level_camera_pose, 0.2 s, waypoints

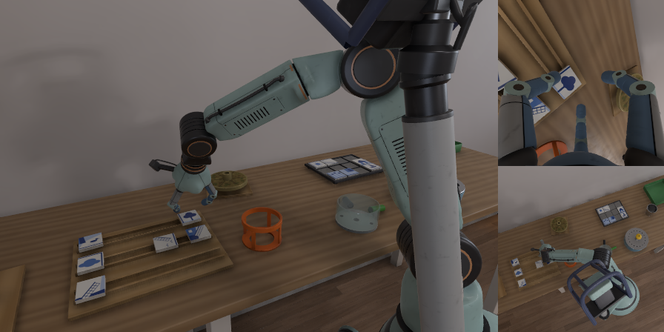R -170 399 737, -24 84 48, 57 -27 77, 70, tips 0 -43 147, 38 21 146, -37 21 146. Base. Camera 1260, -1 39 92, 100 2 0
R457600434476584548557473577070t500500500i500500500m500500500 B500500500

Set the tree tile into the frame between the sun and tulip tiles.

R457602434476584548558473577071
